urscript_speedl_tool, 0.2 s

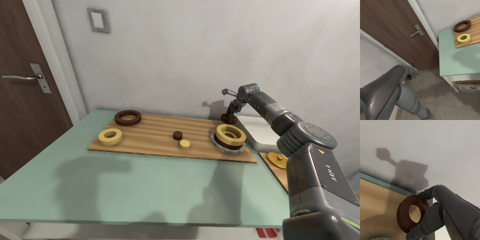R 355 347 671, 0 100 0, 25 0 97, 92, tips 15 -9 124, 24 97 127, 6 97 126, -10 40 61, -21 40 55. L -440 67 -49, 0 100 0, 52 0 -85, 96, tips 15 12 123, 21 -106 124, 4 -106 125, -13 -107 122, -28 -104 102. Base. Head -32 21. Camera 444, 6 52 85, 99 -12 0

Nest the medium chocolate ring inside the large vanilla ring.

speedl(in_tool([0.002, -0.137, -0.184, 0.00, 0.00, 0.00]), a=5) # right
rq_move(54) # right
set_thumb([0.000, 0.000, 0.000]) # right
set_index([0.001, 0.008, 0.000]) # right
set_middle([0.000, 0.000, 0.000]) # right
set_ring([0.000, 0.005, -0.012]) # right
set_little([0.000, 0.003, -0.007]) # right
speedl(in_tool([-0.001, 0.002, 0.000, 0.00, 0.00, 0.00]), a=5) # left
rq_move(0) # left
set_thumb([0.000, 0.000, 0.000]) # left
set_index([0.000, 0.000, 0.000]) # left
set_middle([0.000, 0.000, 0.000]) # left
set_ring([0.000, 0.000, 0.000]) # left
set_little([0.000, 0.000, 0.000]) # left
set_base([0.000, 0.000, 0.00])
set_head([0.00, 0.00])
